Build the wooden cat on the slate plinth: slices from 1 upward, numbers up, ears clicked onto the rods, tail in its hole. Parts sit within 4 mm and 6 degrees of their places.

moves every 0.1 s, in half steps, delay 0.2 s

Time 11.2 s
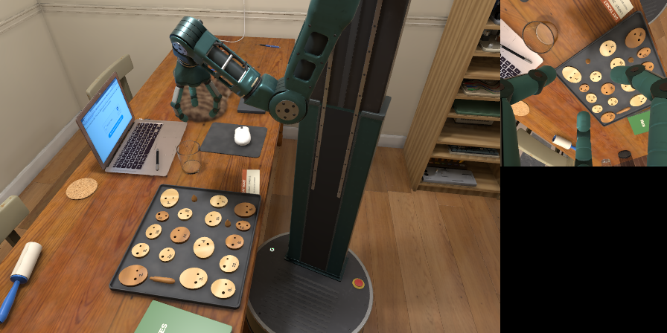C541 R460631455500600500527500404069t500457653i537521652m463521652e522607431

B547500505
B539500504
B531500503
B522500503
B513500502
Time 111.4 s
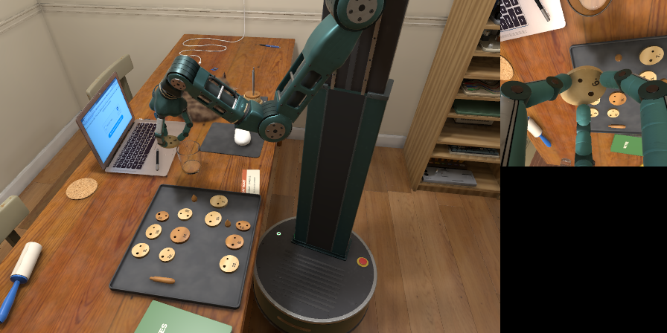C541 R440652460486599499566509425040t500476652i526515653m473515653e514634449

R533496611504502498500
R535498613504500500500
R541498611506500500500
R546498607
R554500601504504498500
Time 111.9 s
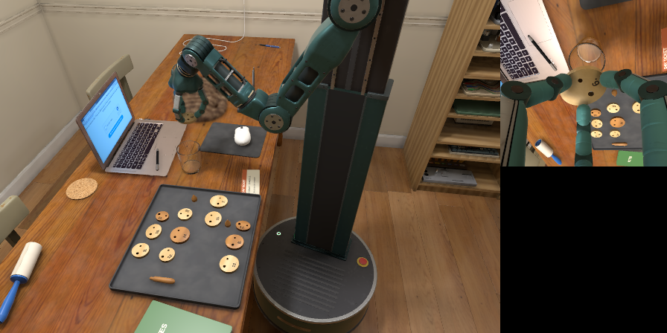C541 R449651489489599502562508422040t500476652i526515653m473515653e517635460

R564502597502510496500
R574502590500518494500
R580502586496526492500
R584504580494532490500
R580506574494536490500
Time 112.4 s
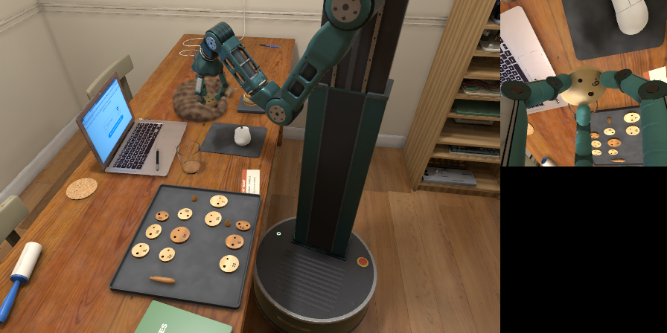C541 R464651514492600504557508418040t500476652i526515653m473515653e523635470

R565504560496532492500
R545502545496524494500
R523502523498514496500
hold
hold
